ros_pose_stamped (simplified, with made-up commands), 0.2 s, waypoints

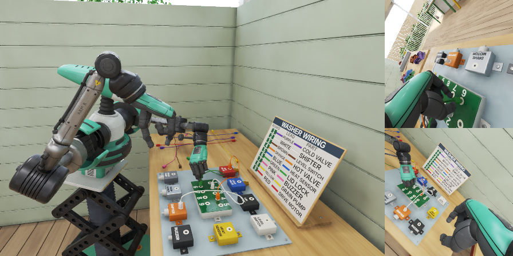R 428 -390 379, -1 0 -100, 85 53 -1, 16, tips 15 25 124, 15 68 126, 7 43 74, -10 40 66, -21 39 60. L 496 -56 83, 26 -7 -96, 21 98 -2, 2, tips 15 -34 124, 16 -59 126, 6 -44 74, -10 -40 66, -21 -39 60. Base. Camera 593 -904 594, -14 94 -32, 99 15 0
right_pose: {position: {x: 0.4283, y: -0.3903, z: 0.3791}, orientation: {x: -0.486, y: -0.874, z: 0.004, w: 0.004}}
right_gripper: {position: 0.0157}
right_thumb: {thumb_x: 0.0149, thumb_y: 0.0249, thumb_z: 0.1242}
right_index: {index_x: 0.0151, index_y: 0.0681, index_z: 0.1256}
right_middle: {middle_x: 0.0066, middle_y: 0.0431, middle_z: 0.0739}
right_ring: {ring_x: -0.0097, ring_y: 0.0399, ring_z: 0.0658}
right_little: {little_x: -0.0215, little_y: 0.0391, little_z: 0.0596}
left_pose: {position: {x: 0.4964, y: -0.0558, z: 0.0827}, orientation: {x: 0.105, y: 0.985, z: -0.022, w: 0.134}}
left_gripper: {position: 0.0023}
left_thumb: {thumb_x: 0.0150, thumb_y: -0.0340, thumb_z: 0.1243}
left_index: {index_x: 0.0156, index_y: -0.0589, index_z: 0.1258}
left_middle: {middle_x: 0.0063, middle_y: -0.0437, middle_z: 0.0744}
left_ring: {ring_x: -0.0096, ring_y: -0.0400, ring_z: 0.0662}
left_little: {little_x: -0.0210, little_y: -0.0391, little_z: 0.0596}
base: {forward: 0.0000, left: 0.0000, turn_left: 0.000}

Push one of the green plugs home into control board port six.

right_pose: {position: {x: 0.4282, y: -0.3902, z: 0.3792}, orientation: {x: -0.486, y: -0.874, z: 0.004, w: 0.004}}
right_gripper: {position: 0.0159}
right_thumb: {thumb_x: 0.0150, thumb_y: 0.0250, thumb_z: 0.1242}
right_index: {index_x: 0.0150, index_y: 0.0678, index_z: 0.1256}
right_middle: {middle_x: 0.0065, middle_y: 0.0433, middle_z: 0.0734}
right_ring: {ring_x: -0.0097, ring_y: 0.0399, ring_z: 0.0659}
right_little: {little_x: -0.0207, little_y: 0.0390, little_z: 0.0592}
left_pose: {position: {x: 0.4974, y: -0.0563, z: 0.0830}, orientation: {x: 0.104, y: 0.990, z: -0.030, w: 0.090}}
left_gripper: {position: 0.0000}
left_thumb: {thumb_x: 0.0150, thumb_y: -0.0360, thumb_z: 0.1243}
left_index: {index_x: 0.0156, index_y: -0.0569, index_z: 0.1258}
left_middle: {middle_x: 0.0063, middle_y: -0.0427, middle_z: 0.0744}
left_ring: {ring_x: -0.0106, ring_y: -0.0400, ring_z: 0.0662}
left_little: {little_x: -0.0210, little_y: -0.0382, little_z: 0.0596}
